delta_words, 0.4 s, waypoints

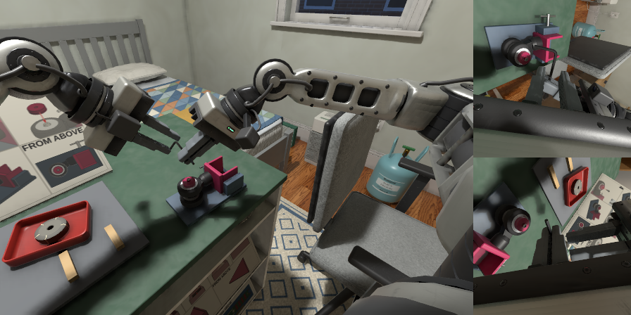R -97 242 327, -74 66 -10, -59 -71 -38, 3. L -132 219 342, 57 72 38, 61 -69 40, 22. Base. Camera 1217, 0 60 80, 100 0 0

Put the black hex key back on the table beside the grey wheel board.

R right 0 close 3 L right 14 down 18 away 12 tipright 1 B500500500
